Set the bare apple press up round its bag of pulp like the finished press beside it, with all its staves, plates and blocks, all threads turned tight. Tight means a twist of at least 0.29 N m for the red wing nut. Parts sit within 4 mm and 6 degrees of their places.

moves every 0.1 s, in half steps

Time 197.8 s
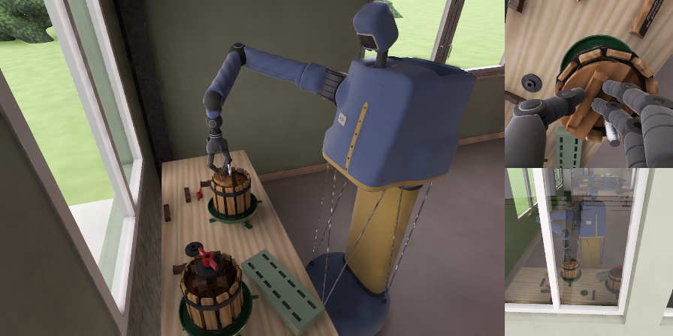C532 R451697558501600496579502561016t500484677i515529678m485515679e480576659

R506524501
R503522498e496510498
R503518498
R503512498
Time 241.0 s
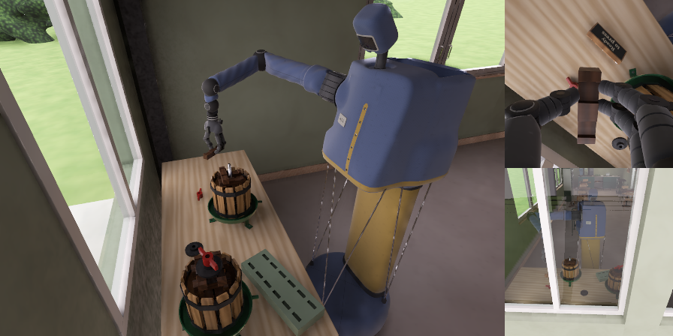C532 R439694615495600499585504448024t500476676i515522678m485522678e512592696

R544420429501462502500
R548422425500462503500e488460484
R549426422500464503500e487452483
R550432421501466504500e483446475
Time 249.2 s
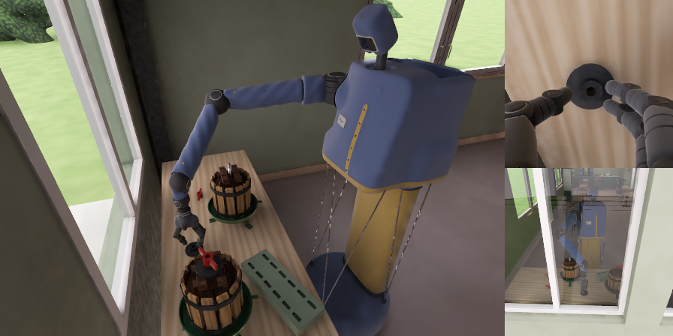C532 R416760497503600500600497499045t500465676i515533678m485533678e456613578

R503498500
R503504500t500504500i500495500m500495500
R504516499
R506526495t500504500i500495500
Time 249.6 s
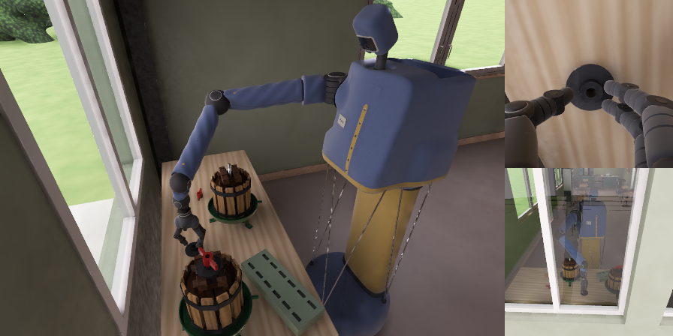C532 R416762497503600500600497499039t500468676i515530678m485530678e456614578

R506528495t500504500i500495500m500495500
R505520496t500504500i500495500m500495500
R503508498t500504500i500495500
Rt500499500i500495500m500501500
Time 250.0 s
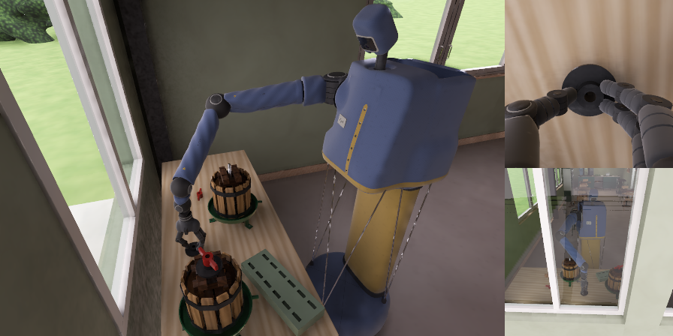C532 R416766496503600500600497499032t500472676i515525678m485527678e457617576

Rt500504499i500496499m500496499
Rt500515495i500489496m500487496
Rt500525490i500481493m500479493
Rt500527489i500479492m500477492
Rt500527489i500479492
Rm500477492
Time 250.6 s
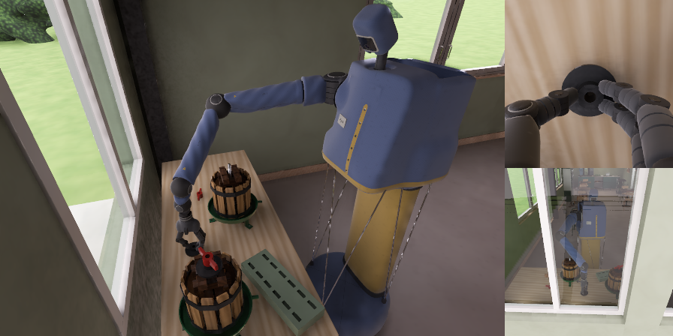C532 R416766496503600500600497499027t500474675i515523678m485525678e457617576

hold
R504488499
R503468500e499480498
R503436500
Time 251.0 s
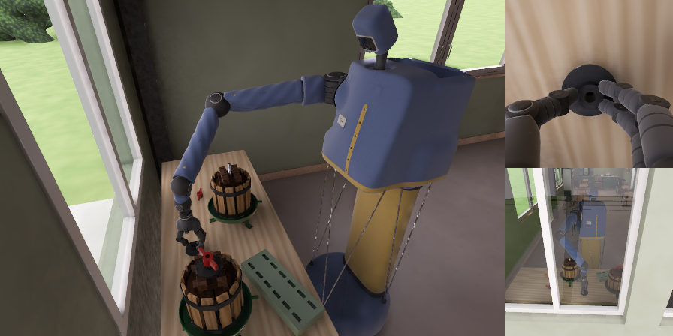C532 R417763497503600500600497499027t500474675i515523678m485525678e457616577

R503404500
R508384507
R509380511
R514382515e501430534
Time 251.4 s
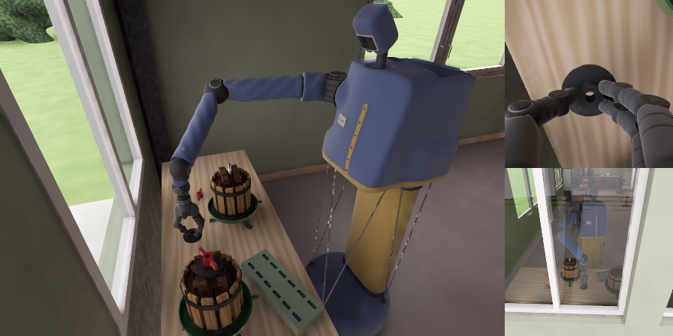C532 R418741498502600499600498499027t500474675i515523678m485525678e456602584

R519388518e504430535
R521386524e506432541
R526390530e509436544
R531392537e512436551
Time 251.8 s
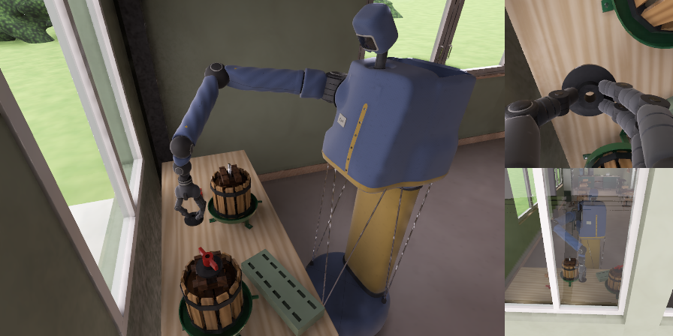C532 R422719504502600499600498499027t500474675i515523678m485525678e457587594

R534398542e514444555
R538400546e518446562
R545406551e520450565
R548410556e522454569
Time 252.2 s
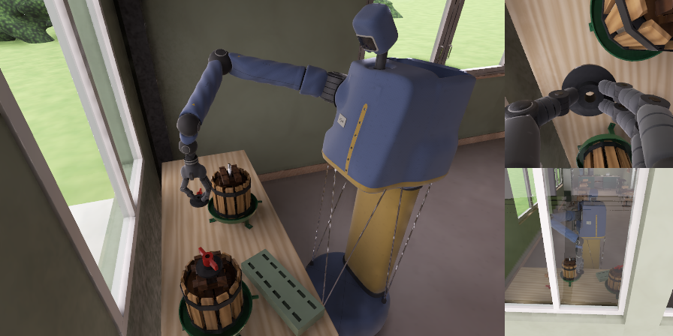C532 R430700514502600499600498499027t500474675i515523678m485525678e461574608

R551416559e525460572
R554422564e529464576
R557428567e533466578
R559432570e536470583
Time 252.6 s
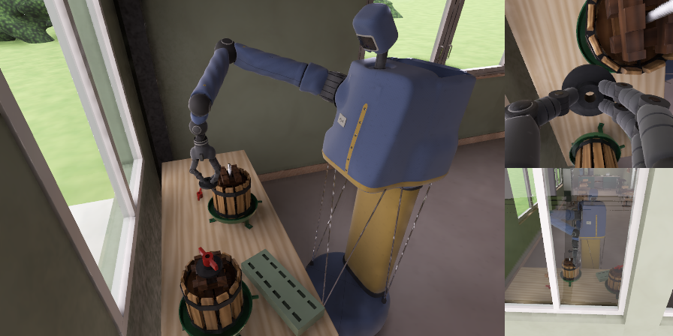C532 R441685528502600499600498499027t500474675i515523678m485525678e467565625

R560438572e538476582
R563442575e542478584
R564446577e544486587
R565452578e547494587
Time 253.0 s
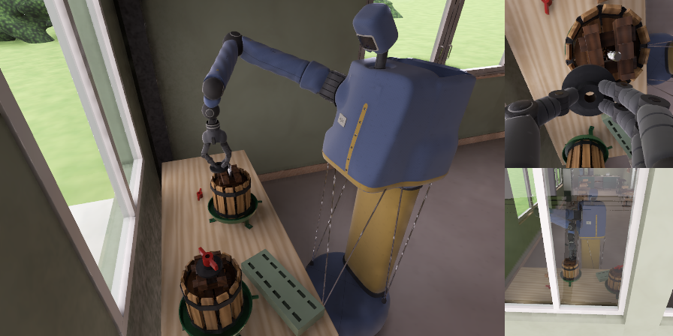C532 R454675544502600499600498499027t500474675i515523678m485525678e476560643

R565462578e549500586
R556482566e542498568
R536510540e525492536
R517522515e509490508
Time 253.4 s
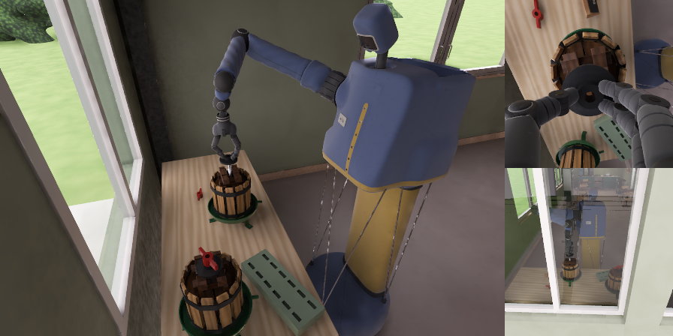C532 R463674556502600499600498499027t500474675i515523678m485525678e485559657

R504512502e502496499
Re502502503
hold
hold
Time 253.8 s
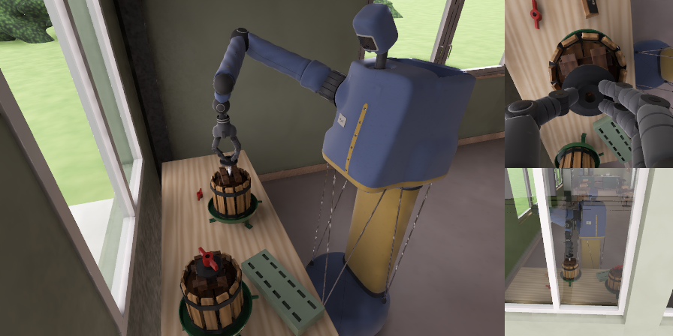C532 R463675556503600500600497499027t500474675i515523678m485525678e485558657

hold
R503494498
hold
hold
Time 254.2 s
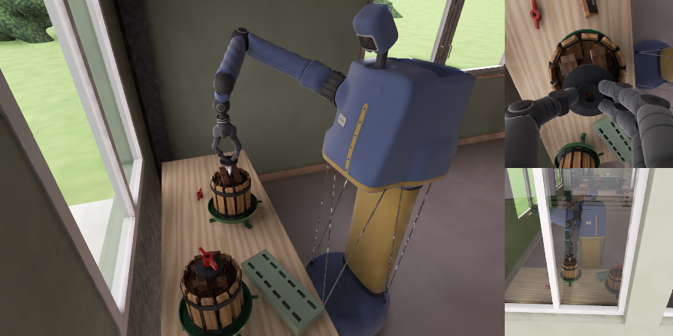C532 R463675556503600500600497499027t500474675i515523678m485525678e485558657

R503492498
hold
hold
R504498499
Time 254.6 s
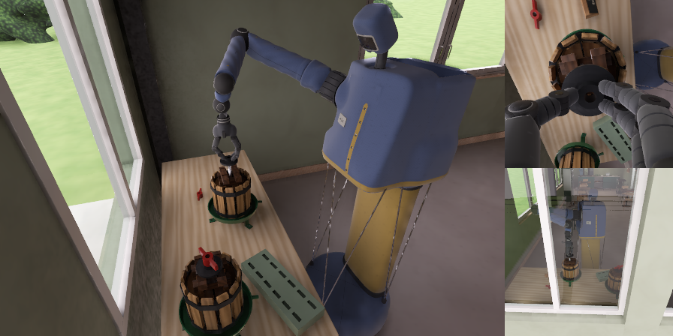C532 R463675556503600500600497499027t500474675i515523678m485525678e485558657

R503502500
R502512499499500498500
R502520499
R503528498
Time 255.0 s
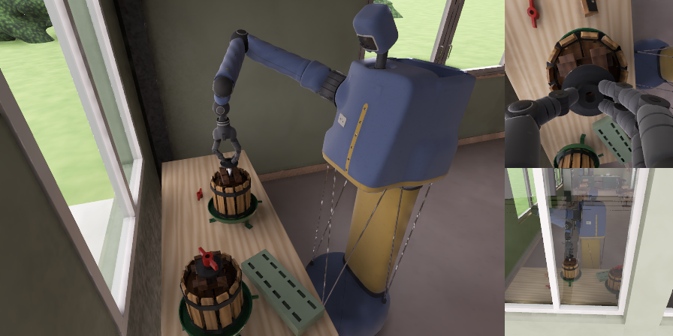C532 R463679556504600499600496499027t500474675i515523678m485525678e484560657

R504530499
R504534499e492518496
R503536498
R503532498
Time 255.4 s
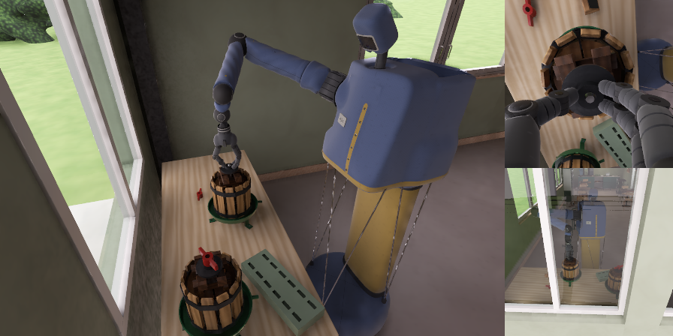C532 R463688556504600499600496499027t500474675i515523678m485525678e482563655

R504528499
R504514499
hold
hold
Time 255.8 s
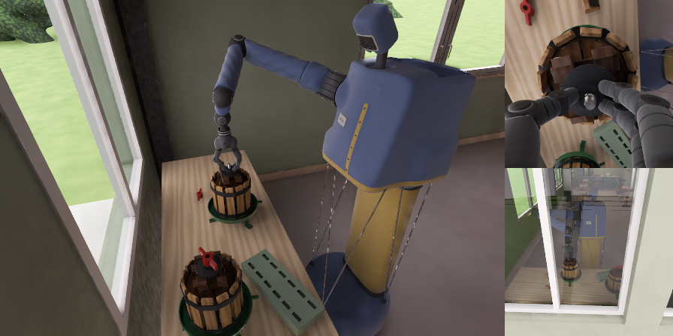C532 R463691556503600499600497499027t500474675i515523678m485525678e481566655

Rt500520492i500484494m500483494
Rt500507498i500494498m500494498
R503496498t500499500i500501500m500501500
Rt500498500i500502500m500502500
R502494499t500497500i500503500m500503500
R503488500t500497500i500504500m500504500
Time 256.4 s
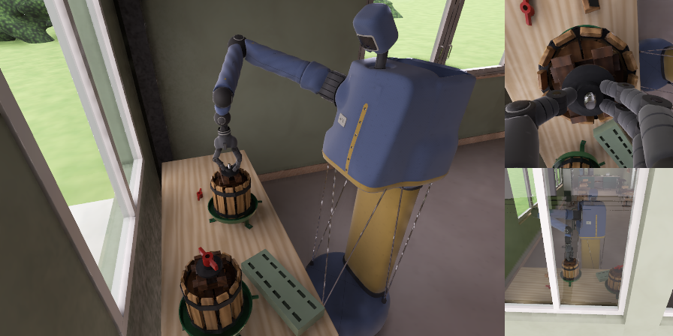C532 R463690556503600499600497499034t500471676i515526678m485528678e481566655

R504472499t500493500i500509500m500506500
R502452499t500495501i500507500
R497424502e520464510
R490406510m500501500e528454514
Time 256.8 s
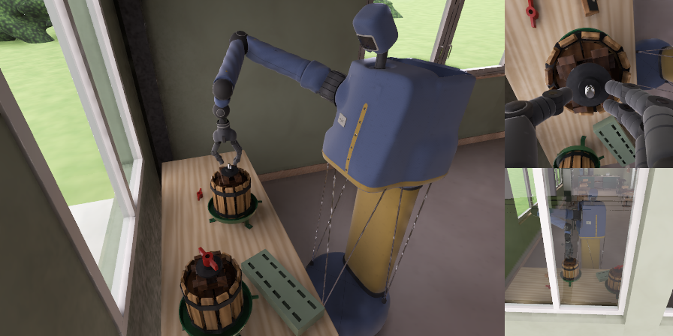C532 R462679557503600499600497499045t500465676i515533678m485534678e484562657

R473408524e531466524
R453432544501500502500e529486531
R435472557
R428512563
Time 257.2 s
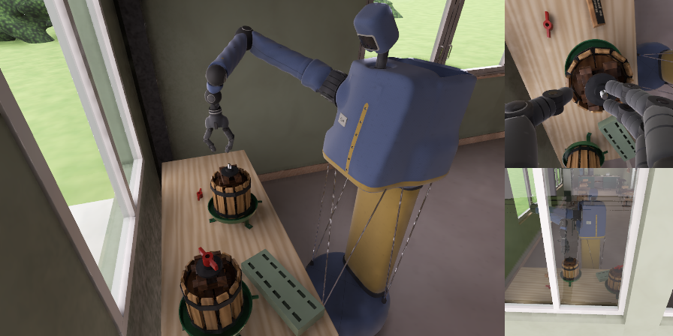C532 R451668566503600499600497499046t500465677i515533678m485534678e490557663

R428542563
R434554561502500503500e502534519
R437560559e499534516
R438562558e497534512
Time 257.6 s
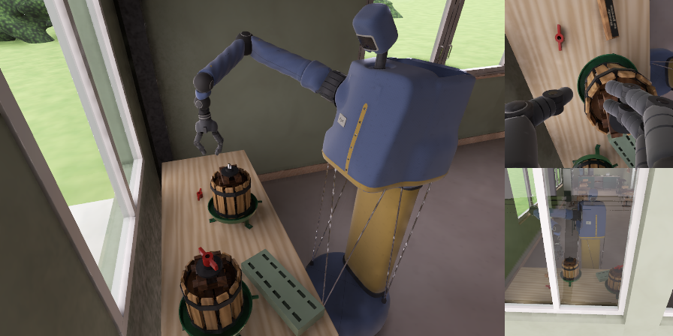C532 R436680579503600500600497499046t500465677i515533678m485534678e490564667

R441566555
R443572554501500504500
R445576550
R448580547e487540500
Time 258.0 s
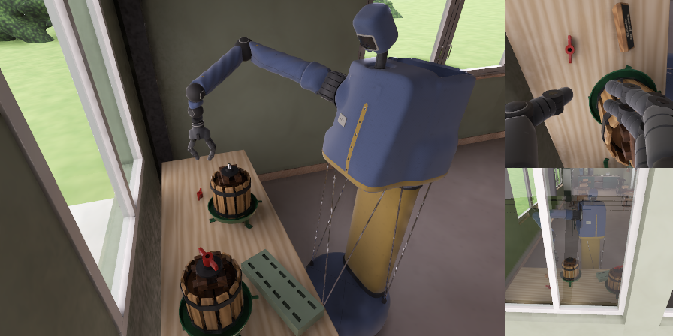C532 R424696590502600500600498499046t500465677i515533678m485534678e489571669

R453586544e484536492
R458590537
R463594534501500504500
R466596531
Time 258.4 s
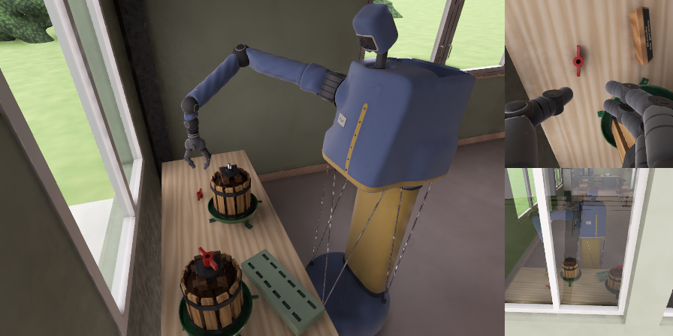C532 R415715598502600500600498499046t500465677i515533678m485534678e485579666

R472598526e478552484
R477602523e476552478
R482604516e474552472
R487606513e476560475
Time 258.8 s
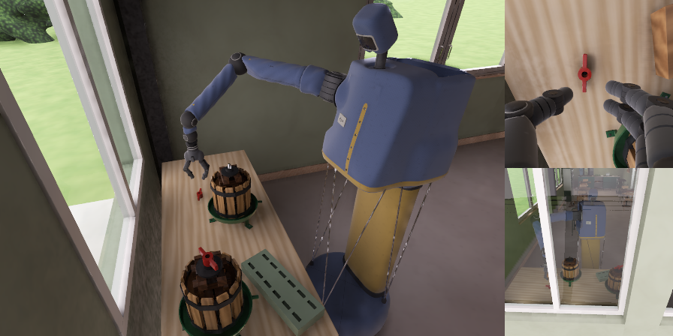C532 R409736603501600500600499499046t500465677i515533678m485534678e480589662

R492606506e475560471
R496602505
R501584502e486564485
R502558499e494560495
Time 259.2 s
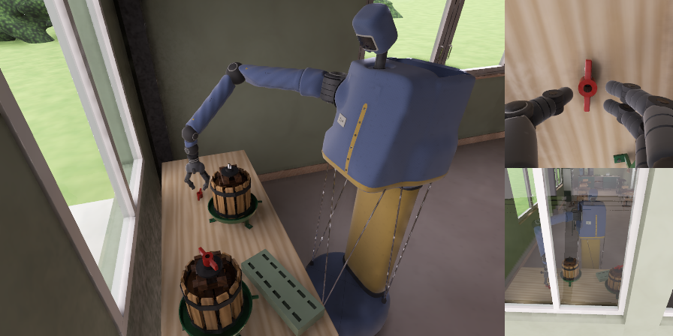C532 R408756604501600500600499499046t500465677i515533678m485534678e476600657

R503528498e499540498
R505508496
hold
hold
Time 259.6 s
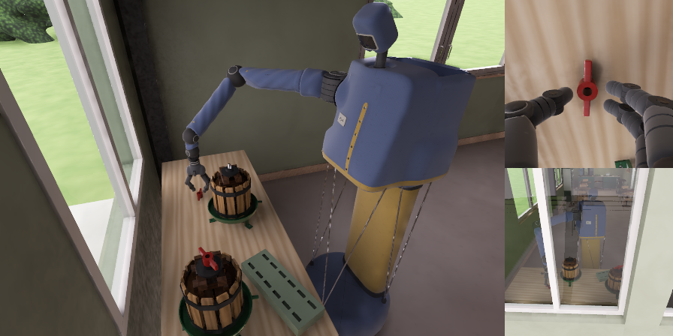C532 R408758604500600500600500499046t500465677i515533678m485534678e476604658

R500512497t500504500i500496500m500495500e498530497
R498530497t500505500i500495500e499548496
R499540496500498500500t500505500i500495500m500495500e497558492
R498534494t500505500i500495500m500495500e501550494
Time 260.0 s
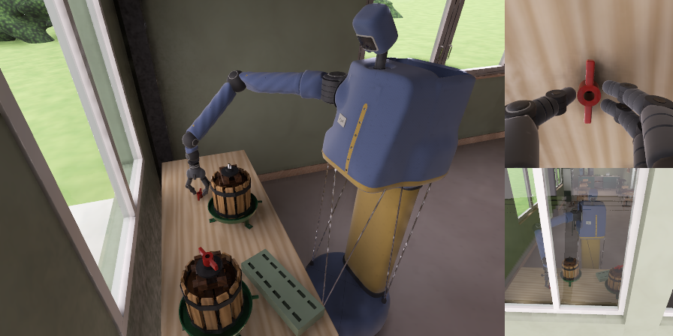C532 R408765603501600500600499500036t500470677i515528678m485529678e476611657

R499520496t500505500i500495500m500495500e502534496
Rt500505500i500495500m500495500
Rt500505500i500495500m500495500
Rt500499500i500499500m500495500
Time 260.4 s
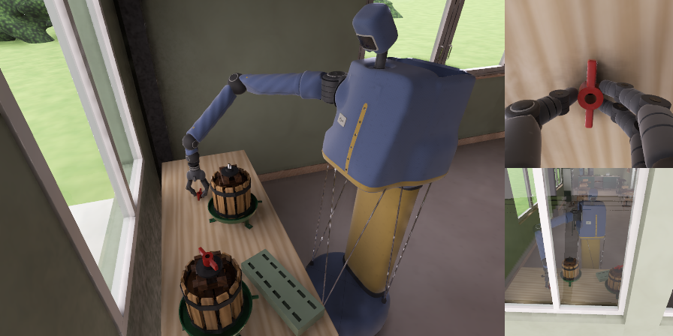C532 R407767603500600500600500500028t500474677i515524678m485524679e477615657

Rt500506498i500496499m500496499
Rt500517493i500488495m500488495
Rt500528488i500480492m500481492
Rt500529487i500479492m500479491
hold
